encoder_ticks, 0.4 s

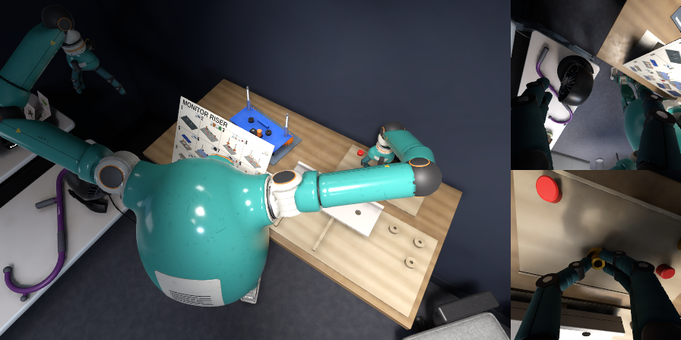R joints 77 109 -92 99 -77 60 -77, 343 -570 881, 0 -3 -100, -15 -99 3, 11, tips 0 -13 145, 12 13 146, -12 17 148. L joints 148 104 -102 104 -61 115 -58, 332 410 1216, -1 -1 -100, 0 -100 1, 126, tips 0 75 145, 12 -74 147, -12 -74 147. Torso joints 466. Base. Camera -335 -225 1876, 53 10 -84, 14 -99 -3
2920,3290,997,3179,1174,2735,1169,11,0,-13,145,12,13,146,-12,17,148,3735,3234,886,3228,1355,3354,1385,126,0,75,145,12,-74,147,-12,-74,147,466,0,0,2048

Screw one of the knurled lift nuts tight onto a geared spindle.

2970,3253,1064,3211,1153,2833,1212,0,0,-3,140,12,7,144,-12,4,142,3735,3234,886,3227,1354,3354,1385,126,0,75,145,12,-74,147,-12,-74,147,466,0,0,2048
